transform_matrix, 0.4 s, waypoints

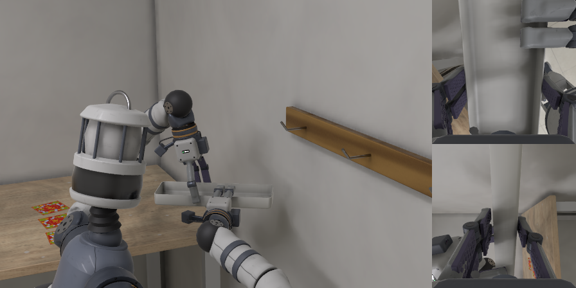R 374 113 1110, 50 86 -1, -1 -1 -100, 38. L 332 179 1114, 18 -10 -98, -50 -87 0, 99. Camera -219 -1277 1667, 37 89 -27, 92 -38 -1
right matrix: 0.864 -0.010 0.503 0.374 -0.503 -0.005 0.864 0.113 -0.006 -1.000 -0.010 1.110; gripper: 0.038
left matrix: 0.847 -0.500 0.182 0.332 -0.490 -0.866 -0.101 0.179 0.208 -0.003 -0.978 1.114; gripper: 0.099

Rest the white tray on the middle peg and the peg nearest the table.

right matrix: 0.869 -0.001 0.495 0.374 -0.495 -0.011 0.869 0.113 0.005 -1.000 -0.010 1.110; gripper: 0.024
left matrix: 0.849 -0.495 0.186 0.332 -0.484 -0.869 -0.103 0.179 0.212 -0.003 -0.977 1.114; gripper: 0.096
